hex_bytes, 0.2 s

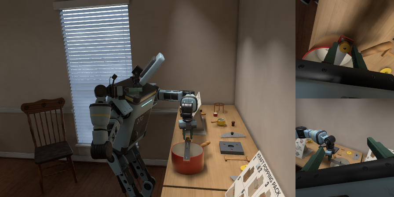R -69 313 1288, 98 7 18, 19 -35 -92, 110. L 231 687 1449, 1 100 1, 100 -1 3, 36. Base. Camera 838, -1 27 96, 100 5 0

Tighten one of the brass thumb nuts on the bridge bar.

8008008008008008000008008008008017FC7D6AB8800800800
